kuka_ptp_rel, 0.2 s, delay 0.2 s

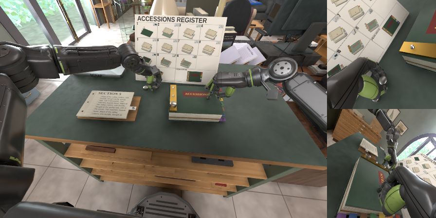R joints 65 50 -55 94 114 -62 -46, 497 -129 69, 7 35 -93, 19 92 35, 0, tips 21 44 80, 17 50 125, 6 44 75, -10 40 66, -20 34 61. L joints 102 35 -110 87 84 -43 28, 592 116 18, 0 0 -100, -87 49 0, 15, tips 15 -35 123, 24 -67 125, 6 -64 124, -10 -43 56, -22 -42 51. Torso joints 324. Base. Head 7 49. Camera 98 9 430, 65 8 -75, 12 -99 0

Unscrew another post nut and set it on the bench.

L: PTP_REL {A1 -0.07, A2 -0.05, A3 0.01, A4 -0.11, A5 0.02, A6 0.04, A7 -0.07}
L: GRIP(1.1)
L: SET_thumb({thumb_x 0.0, thumb_y 2.0, thumb_z 1.0})
L: SET_index({index_x -0.2, index_y -2.1, index_z 0.8})
